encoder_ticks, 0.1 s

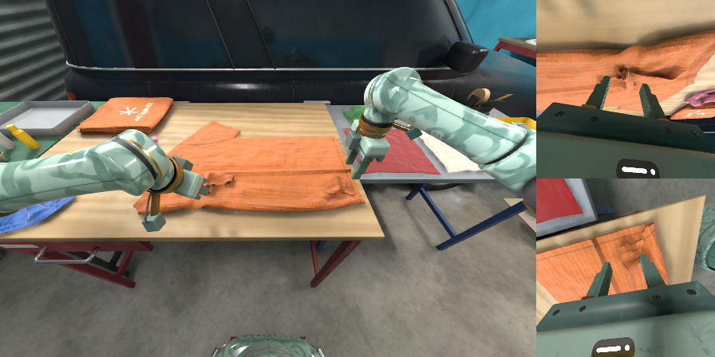R joints 90 43 -71 94 125 -126 3, 556 -241 888, -1 0 -100, -100 0 1, 49. L joints 87 52 -77 136 92 -113 99, 480 188 893, 48 0 -88, 27 95 15, 51. Torso joints 219. Base. Head 0 49. Camera 198 0 1249, 66 0 -75, 0 -100 0
3073,2538,1245,3117,3472,617,2082,49,3038,2636,1177,3593,3090,758,3175,51,219,0,0,2048,2048,2602

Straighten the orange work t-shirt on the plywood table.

3054,2524,1249,3101,3444,631,2066,49,3004,2628,1165,3600,3003,765,3260,51,219,0,0,2048,2048,2601
